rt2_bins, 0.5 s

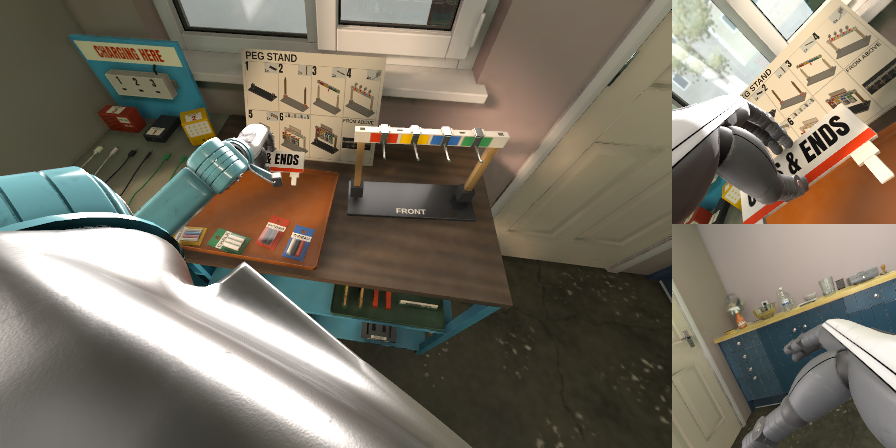R 233 -493 100, 93 16 -34, 25 -93 25, 96, tips 15 -12 123, 21 106 124, 4 106 125. L 394 478 171, 34 23 -91, -75 -52 -41, 38, tips 14 -21 124, 21 -72 125, 4 -76 125. Base. Head 38 55. Camera 108 44 603, 45 35 -82, 62 -79 0

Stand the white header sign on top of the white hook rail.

0 128 128 128 128 128 128 0 128 128 128 128 128 128 128 128 128 179 67 179 151 83 132 192 128 128 128 128 128 128 128 128 128 128 128 128 128 128
